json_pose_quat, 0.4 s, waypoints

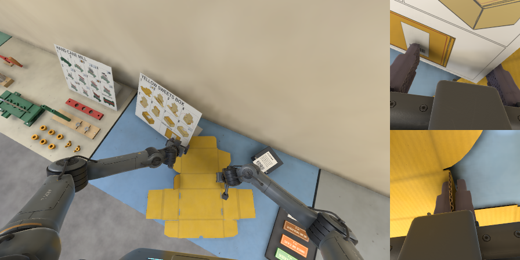R 292 -135 25, 2 9 -100, 6 -99 -9, 8. L 463 123 51, 53 -10 -84, -30 -95 -9, 94. Base. Camera 215 6 944, 36 4 -93, 10 -99 0
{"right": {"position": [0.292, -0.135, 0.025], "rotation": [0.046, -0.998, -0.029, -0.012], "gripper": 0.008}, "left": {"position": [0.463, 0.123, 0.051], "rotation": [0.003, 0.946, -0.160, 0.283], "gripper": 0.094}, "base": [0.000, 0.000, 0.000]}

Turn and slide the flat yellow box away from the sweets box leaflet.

{"right": {"position": [0.287, -0.147, 0.022], "rotation": [0.030, -0.999, -0.015, -0.014], "gripper": 0.000}, "left": {"position": [0.478, 0.135, 0.047], "rotation": [0.002, 0.947, -0.153, 0.284]}}
